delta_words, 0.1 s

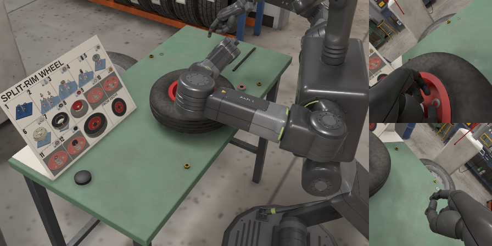R 162 773 1396, -1 100 0, -97 0 25, 0, tips 33 78 94, 28 110 121, 5 40 64, -10 37 59, -22 37 55. L 55 854 1164, 3 100 4, 86 0 -52, 11, tips 17 -28 106, 18 -65 107, 6 -43 74, -10 -40 66, -22 -39 60. Base. Camera 940, 0 66 75, 100 0 0

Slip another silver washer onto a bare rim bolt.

R near 2t500500501i500500500m500500500r500500501l501500500 L left 1 down 1 near 2 open 1t500500500i500500500m500500500r500500500l500500500 B500500500
